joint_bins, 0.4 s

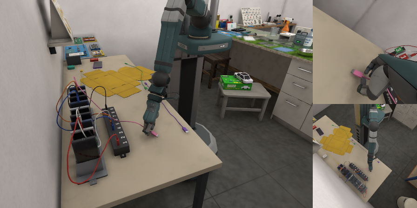R joints 51 62 95 -16 -10, 448 -467 15, -6 -9 -99, 73 -68 2, 7, tips 17 31 106, 18 63 108, 6 43 74. Torso joints 685. Base. Camera 1071 -693 556, -79 33 -51, 38 92 0

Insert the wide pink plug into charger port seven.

128 128 128 128 124 6 128 132 127 129 124 128 128 128 128 128 128 128 128
